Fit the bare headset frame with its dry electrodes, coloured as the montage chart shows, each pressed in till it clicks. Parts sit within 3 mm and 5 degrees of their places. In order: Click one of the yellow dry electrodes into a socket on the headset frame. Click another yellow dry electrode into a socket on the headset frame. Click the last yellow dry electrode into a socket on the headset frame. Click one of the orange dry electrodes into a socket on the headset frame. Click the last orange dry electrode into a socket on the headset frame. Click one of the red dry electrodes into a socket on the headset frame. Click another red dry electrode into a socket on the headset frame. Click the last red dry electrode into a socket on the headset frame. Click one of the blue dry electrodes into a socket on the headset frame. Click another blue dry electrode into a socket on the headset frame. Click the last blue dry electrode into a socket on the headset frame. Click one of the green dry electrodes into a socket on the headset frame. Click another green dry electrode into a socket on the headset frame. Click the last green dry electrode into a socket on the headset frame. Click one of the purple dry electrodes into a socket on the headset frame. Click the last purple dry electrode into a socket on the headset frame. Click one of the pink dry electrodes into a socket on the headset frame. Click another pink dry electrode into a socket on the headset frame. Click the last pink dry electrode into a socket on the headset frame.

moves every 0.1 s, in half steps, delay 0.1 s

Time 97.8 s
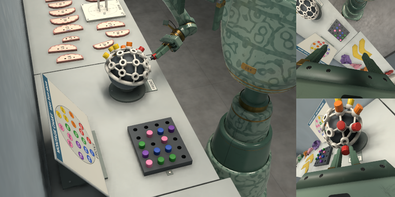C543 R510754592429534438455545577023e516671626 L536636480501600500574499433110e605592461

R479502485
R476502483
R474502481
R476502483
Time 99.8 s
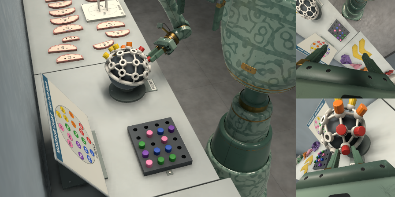C543 R504755587429534438454545577036e514670624 L536636480501600500574499433110e605592461

R560492509508502499500
R570490488511504498500
R558492463517502497500
R538496444520502497500
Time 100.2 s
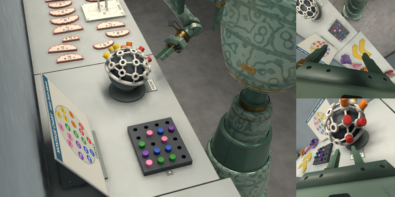C543 R517753588428539442456540581036e516672625 L536636480501600500574499433110e605592461

R523500433521500495500
R516502430522498496500
R510502428522498496500
R505502427523496495500e484514467
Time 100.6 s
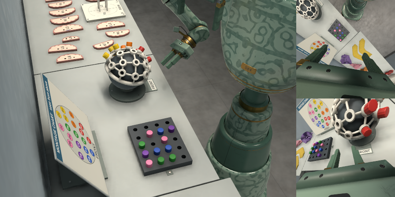C543 R521753573429550450457527586036e514674622 L536636480501600500574499433110e605592461

R500502424523494495500
R495504420523492495500
R494506415525490493500
R492508411525488493500
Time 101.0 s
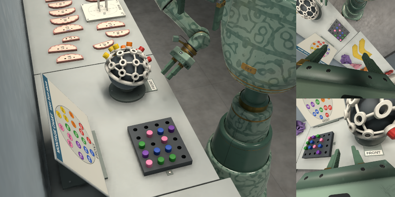C543 R521754556433561457455513588036e511677615 L536636480501600500574499433110e605592461

R492510408526484491500
R493512404524482490500e474510433
R492514398523480489500
R491516395520478485500
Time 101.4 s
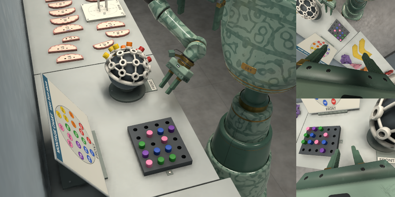C543 R519757535443572462445500583036e506680602 L537636480501600500574499433110e605592461

R491516395520476482500
R491518395516476482500
R491520395510478483500
R491524405508484486500
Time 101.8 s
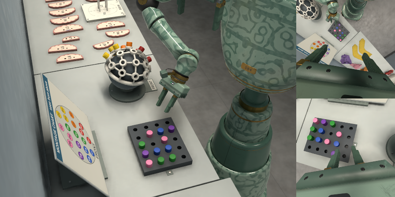C543 R517761512459583464431498573036e502680585 L536636480501600500574499433110e605592461

R495534435504490491500
R497542466
R500534490
R502520501
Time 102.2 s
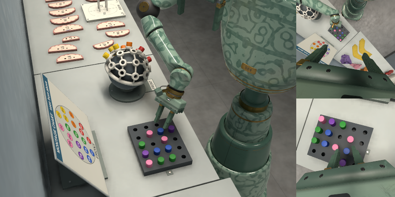C543 R515769500466587464427500568036e502682573 L536636479501600500574499433110e605592461

R500508503
hold
hold
hold
hold
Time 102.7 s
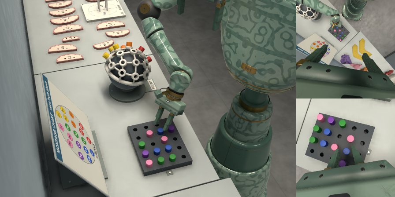C543 R515771500466587464427500568036e503683572 L536636479501600500574499433110e605592461

R502518501e503504490
R502534501
R501534498
R500524500
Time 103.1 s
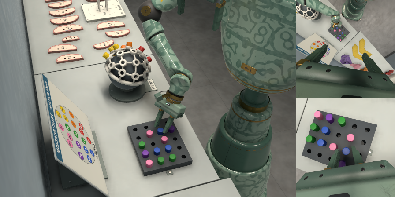C543 R515775500466587464427500568036e504684570 L536636479501600500574499433110e605592461

R502512501
hold
hold
R500498500500500500475
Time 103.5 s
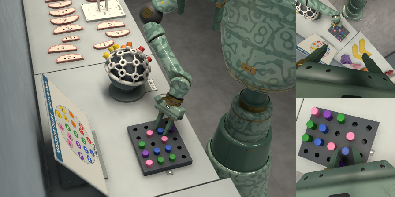C543 R515778500466587463427500568036e505686569 L536636480501600500574499433110e605592461

hold
hold
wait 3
R500478500
R502452501500498500500
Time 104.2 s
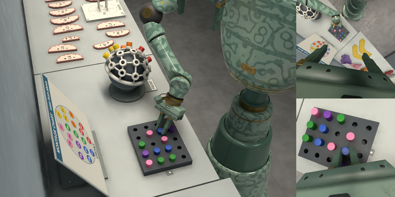C543 R515778500466587463427500568023e505686569 L536636480501600500574499433110e605592461

R501426508500494507500
R502414518501490516500
R506434533501486523500
R508464547502480528500
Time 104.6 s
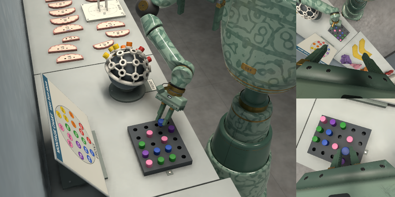C543 R516763502463585462424496565023e501680574 L536636480501600500574499433110e605592461

R509482553502478531500
R507488552503478530500
R508490550505480531500
R508490550507480532500
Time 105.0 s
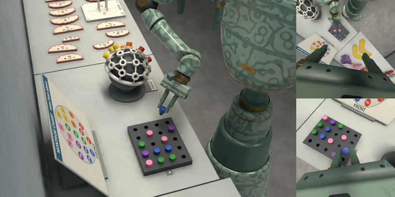C543 R517758512452576457418478552023e501680582 L536636480501600500574499433110e605592461

R508490550508480530500
R507490549508480530500
R508492550510480531500
R508492550511482533500e508508516
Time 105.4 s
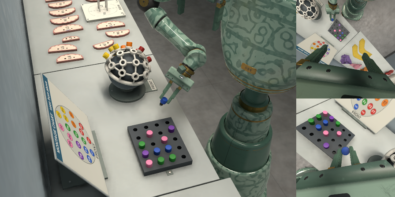C543 R519755523442567453419456538023e503681588 L537636480501600500574499433110e605592461

R508492550512484531500
R510494549513484529500
R508494550515484530500
R508496550515484530500
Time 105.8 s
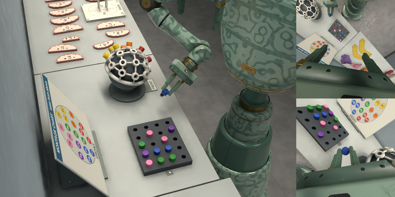C543 R521754534434557451427435522023e505683592 L536636480501600500574499433110e605592461

R508496550515486530500
R508496550517488532500
R508496550517488532500
R508496550517488532500
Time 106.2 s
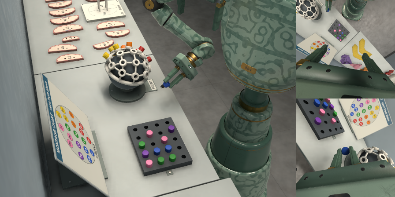C543 R523753545428547449443418506023e508686597 L536636480501600500574499433110e605592461

R508498550518490530500
R508498550520492531500e529514535
R508498550520492531500e533512543
R507500552520494531500e531510542
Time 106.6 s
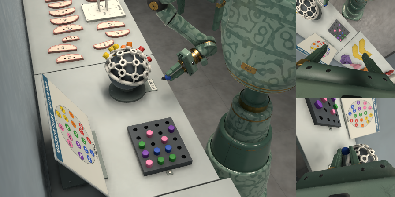C543 R525753556422536449464407490023e513689603 L536636480501600500574499433110e605592461

R499502560521494530500
R489502563519496526500
R469504544512498518500
R457506519506500509500
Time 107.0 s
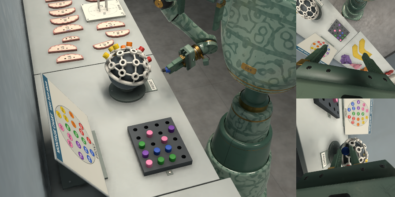C543 R524753569417526450485404474023e519689611 L537636480501600500574499433110e605592461

R463504503
R480502500
hold
hold
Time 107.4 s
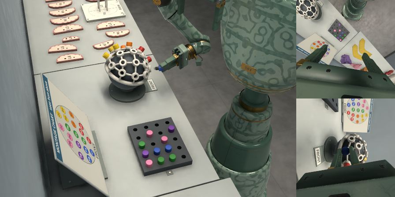C543 R517754571416524451489405472023e516687611 L536636479501600500574499433110e605592461

hold
R500498500502500501500
hold
hold
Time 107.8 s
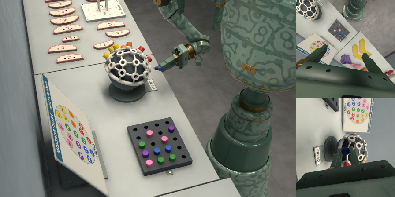C543 R517754571416524451490405471023e516687611 L536636480501600500574499433110e605592461

hold
R493500500499500502500
R484500501
R476502503
R470502501
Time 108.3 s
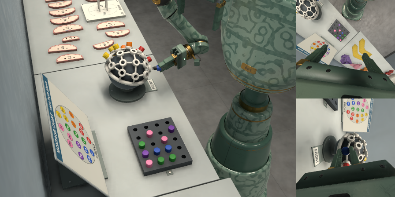C543 R515754571416523451490405471023e516686611 L537636480501600500574499433110e605592461

R470502498
R470502498
R470502501
R470502501
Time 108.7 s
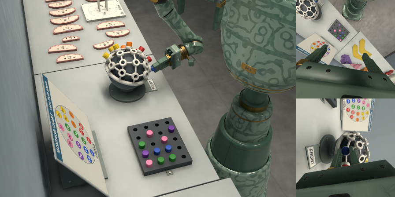C543 R509754571417524450490405472023e513684610 L537636480501600500574499433110e605592461

R470502501
hold
R483500500
R494498501
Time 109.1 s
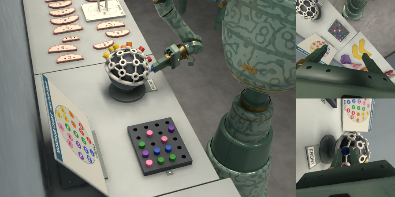C543 R509755571417524450490405471023e513683610 L538636479500600500574500433110e605592461

R497498500
hold
hold
R497498500500502503510
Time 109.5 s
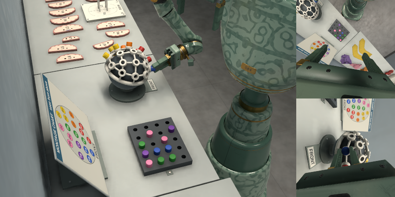C543 R509755571417524450490405471023e513684610 L537636480501600500574499433110e605592461

R499498502500502503514
hold
R506498499
R524496500
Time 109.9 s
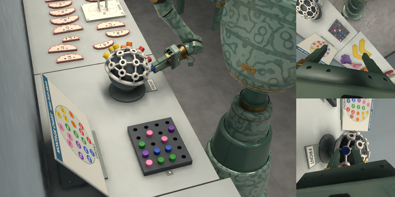C543 R509754571416523451491405471037e513684611 L536636480501600500574499433110e605592461

R544492497498500499500
R558482477494500491500e509514494
R558472453493500483500
R537466435489502475500
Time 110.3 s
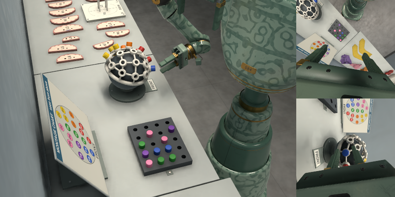C543 R519752568417526450486405474037e515686611 L537636480501600500574499433110e605592461

R513466426485504470500
R502470425484504467500
R501474430486506465500
R501476430486506465500
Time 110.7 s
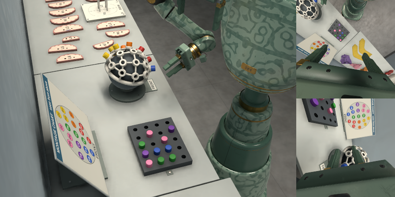C543 R522745552423540450463408484037e510683606 L536636480501600500574499433110e605592461

R502478428486506465500
R502484428487508466500
R502490425487510466500
R502494425487510466500e480492459
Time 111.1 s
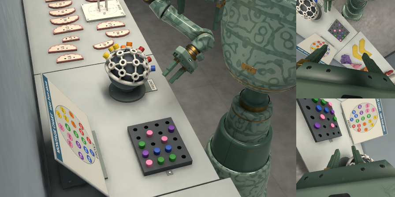C543 R522741537432553449440420496037e505679601 L537636480501600500574499433110e605592461

R502498425488510465500
R502504425490512466500
R502510425490512466500
R502516428492512467500
